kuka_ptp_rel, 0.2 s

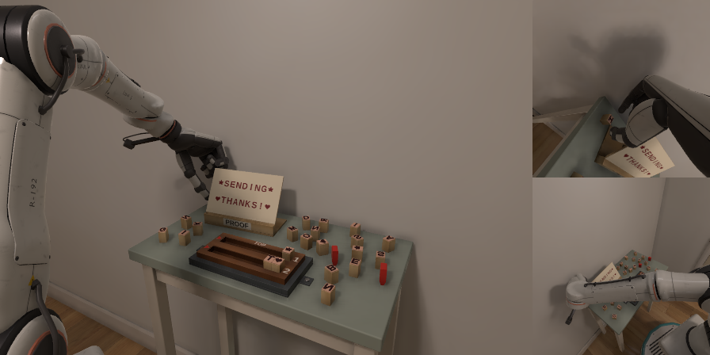R joints -51 23 90 -62 56 28, 578 419 881, 18 -37 -91, 90 44 0, 23, tips 21 36 177, 22 97 178, 9 62 105, -14 58 94, -30 55 85. Torso joints 352. Base. Camera 115 -397 1238, 60 73 -33, 77 -64 -3

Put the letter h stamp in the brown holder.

PTP_REL {A1 0.02, A2 0.11, A3 0.23, A4 -0.14, A5 -0.29, A6 0.41}
GRIP(22.0)
